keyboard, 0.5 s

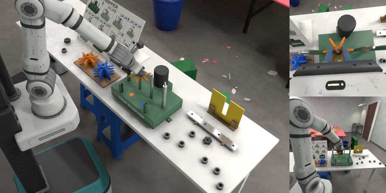R -12 1075 1097, 39 84 37, 69 0 -73, 27. Base. Camera 1252, 1 75 66, 100 -1 0

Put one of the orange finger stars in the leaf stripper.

> f77 x8
